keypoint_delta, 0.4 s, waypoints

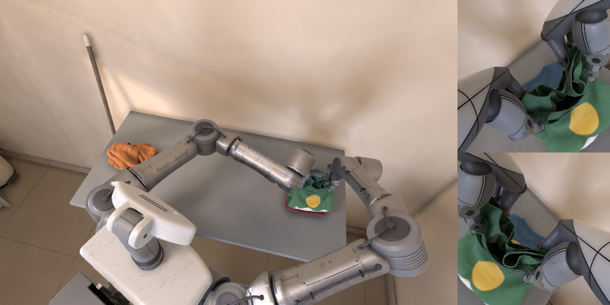R 408 952 578, -7 98 -18, -10 18 98, 2, tips 17 39 135, 25 57 137, 7 58 137, -11 52 132. L 299 952 591, 2 98 -20, -33 -18 -93, 3, tips 16 -38 135, 26 -57 137, 6 -57 136, -11 -51 131. Base. Camera 1104, 1 79 62, 100 -1 0

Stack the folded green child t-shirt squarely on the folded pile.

R503543582507483455508489444t505540480i495476488m499485492r500500500 L516543579483481458479487448t505460481i494524489m499513493r500500500 B500500500
